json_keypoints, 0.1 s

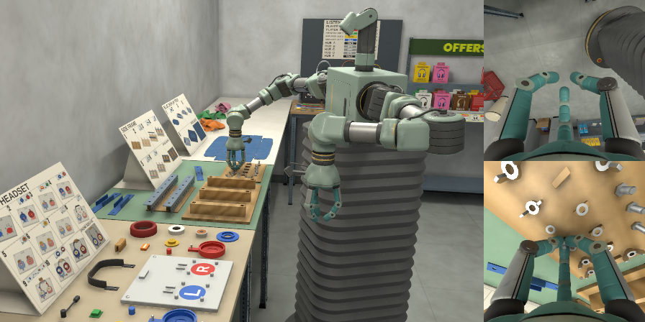R 355 -588 17, 0 0 -100, 0 100 0, 3, tips 0 -9 146, 8 5 145, -8 5 145. L 315 409 188, 0 0 -100, 0 -100 0, 21, tips 0 19 146, 16 -9 147, -16 -9 147. Base. Camera 769 1544 702, -20 -94 -29, -98 20 1
{"right": {"points": [355.4, -587.9, 136.7, 355.2, -599.1, 16.7, 355.2, -576.2, 16.7], "thumb": [0.0, -9.5, 145.7], "index": [8.2, 4.9, 145.5], "middle": [-8.0, 4.8, 145.4]}, "left": {"points": [315.1, 409.2, 307.8, 314.9, 388.8, 187.8, 314.8, 429.9, 187.8], "thumb": [0.0, 19.0, 146.5], "index": [15.9, -9.1, 146.5], "middle": [-15.9, -9.0, 146.6]}, "base": [0.0, 0.0, 0.000]}

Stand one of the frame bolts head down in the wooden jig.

{"right": {"points": [355.9, -587.4, 142.3, 355.6, -597.2, 22.3, 355.6, -577.2, 22.3], "thumb": [0.0, 0.5, 140.1], "index": [-5.3, -3.2, 137.0], "middle": [4.9, -3.3, 136.9]}, "left": {"points": [315.1, 409.2, 307.9, 314.8, 388.7, 187.8, 314.8, 429.8, 187.9], "thumb": [0.0, 19.4, 147.2], "index": [16.3, -9.2, 146.7], "middle": [-16.3, -9.1, 146.7]}, "base": [0.1, 0.1, 0.000]}
